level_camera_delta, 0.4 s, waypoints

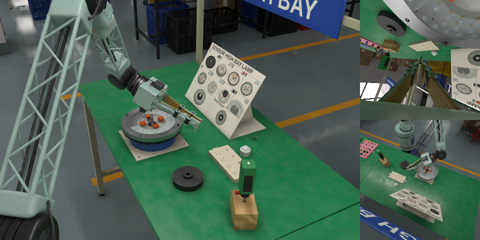R 51 758 1162, 83 39 -39, 36 14 92, 9. Camera 913, 0 54 84, 100 1 0

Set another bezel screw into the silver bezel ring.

R385487493501456467491
